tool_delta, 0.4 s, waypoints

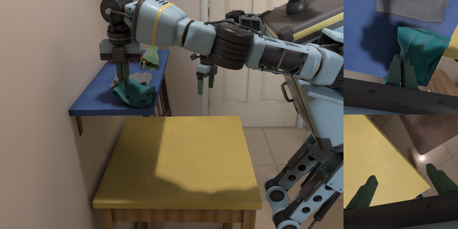R 130 574 1441, -6 100 0, 55 3 83, 92. L -155 335 920, -4 100 5, 100 4 -5, 4. Base. Camera 715, -2 44 90, 100 5 0

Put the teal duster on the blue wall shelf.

R500500500 L500475515502500501501 B500500500
